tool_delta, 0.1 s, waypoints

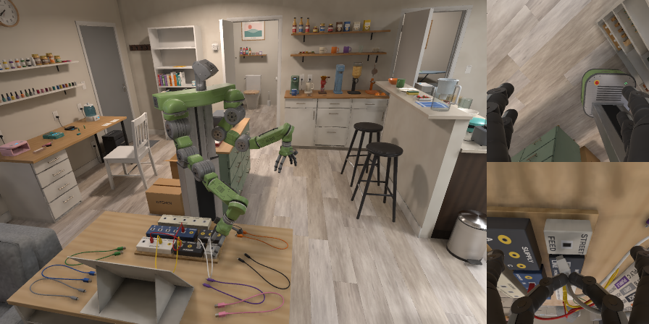R -173 895 1014, -50 86 8, -12 2 -99, 126, tips 18 -84 142, 18 82 143, -18 8 146, -18 -8 144. L 250 785 1573, 0 100 0, -79 0 -61, 126, tips 18 74 147, 18 -74 147, -18 -74 147, -18 74 147. Base. Camera 1775, -2 43 90, 100 4 0

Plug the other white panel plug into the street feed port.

R500500500500500500500i500500500m500492496r498510495 L500500499500500500500 B500500500
